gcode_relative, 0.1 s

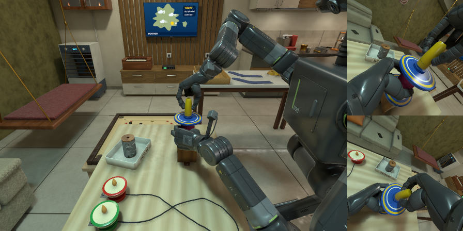R 459 -42 247, 0 0 -100, 96 -27 0, 20, tips 14 29 124, 24 65 125, 7 64 124, -10 40 59, -21 40 54. L 461 -36 141, -2 -93 -37, -100 2 0, 49, tips 16 -13 124, 24 -77 125, 7 -77 125, -11 -43 56, -22 -42 51. Base. Camera 422 574 537, 13 -87 -47, -99 -15 0

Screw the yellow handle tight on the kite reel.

T1 G91 G1 X0.0 Y0.0 Z0.0 A0.1 B0.0 C-12.0 S5.3
T1 M100 (ring) 0.1 0.8 -1.2
T2 G91 G1 X0.0 Y0.0 Z0.0 A0.0 B0.0 C0.0 S34.0
